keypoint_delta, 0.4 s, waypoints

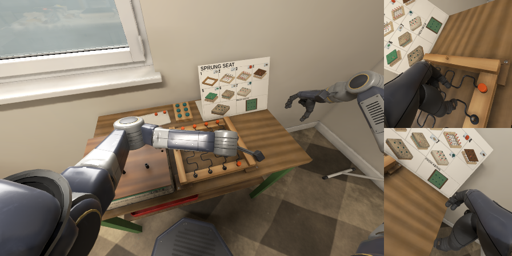R 466 439 463, 0 100 0, -25 0 97, 72, tips 15 3 125, 23 90 126, 6 91 126, -10 40 66, -21 39 60. L 156 536 316, 0 100 0, -45 0 -89, 14, tips 15 -27 124, 15 -67 126, 7 -44 69, -10 -40 65, -21 -38 58. Base. Head 11 50. Camera 611, 0 77 64, 100 0 0

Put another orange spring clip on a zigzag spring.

R500500500501500495499500504t500500500i500500500m500500500r500500499l500500500 L383499587500500505499501496t500500500i500500500m499500504r500500500l500500501 B500500500
